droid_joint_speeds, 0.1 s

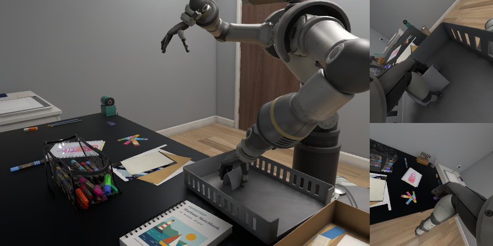R joints 108 47 -67 121 -113 98 -113, 579 -136 391, 0 0 -100, 100 0 0, 81, tips 13 -10 103, 18 89 104, 3 90 105, -11 90 102, -24 88 86. L joints 30 87 -71 131 16 -18 34, 344 256 16, 0 0 -100, -67 74 0, 41, tips 13 -13 104, 18 -66 105, 3 -67 105, -10 -62 102, -23 -63 92. Torso joints 205. Camera 393 1075 467, 12 -94 -30, -99 -12 -3

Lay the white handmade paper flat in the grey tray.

[0.00, 0.00, 0.00, 0.00, 0.00, 0.00, 0.00, 0.00, 0.000, 0.000, 0.000, 0.000, 0.000, 0.000, 0.000, 0.000, 0.000, 0.000, 0.000, 0.000, 0.000, 0.000, 0.000, 0.00, 0.00, 0.00, 0.00, 0.00, 0.00, 0.00, 0.07, 0.004, 0.109, -0.019, 0.000, -0.104, -0.019, 0.000, -0.083, -0.009, 0.000, -0.100, -0.004, -0.005, -0.095, -0.035, 0.000]
